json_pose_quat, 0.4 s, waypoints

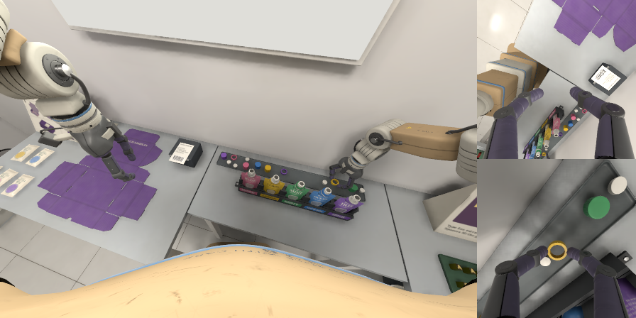R 417 -437 42, 1 0 -100, -91 -41 -1, 28, tips 0 -21 146, 0 23 146. L 308 276 340, 0 0 -100, 95 32 0, 40, tips 0 29 146, 0 -28 146. Base. Head 0 55. Camera 89 -1 685, 57 0 -82, 0 -100 0
{"right": {"position": [0.417, -0.437, 0.042], "rotation": [0.003, -0.838, 0.545, -0.002], "gripper": 0.028, "thumb": [0.000, -0.021, 0.146], "index": [0.000, 0.023, 0.146]}, "left": {"position": [0.308, 0.276, 0.340], "rotation": [0.001, 0.584, 0.812, 0.000], "gripper": 0.040, "thumb": [0.000, 0.029, 0.146], "index": [0.000, -0.028, 0.146]}, "base": [0.000, 0.000, 0.000], "head": [0.001, 0.959]}

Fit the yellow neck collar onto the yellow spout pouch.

{"right": {"position": [0.407, -0.301, 0.131], "rotation": [0.001, -0.838, 0.545, -0.001], "gripper": 0.013, "thumb": [0.000, -0.019, 0.145], "index": [0.000, 0.020, 0.145]}, "left": {"position": [0.308, 0.277, 0.340]}, "head": [0.002, 0.959]}
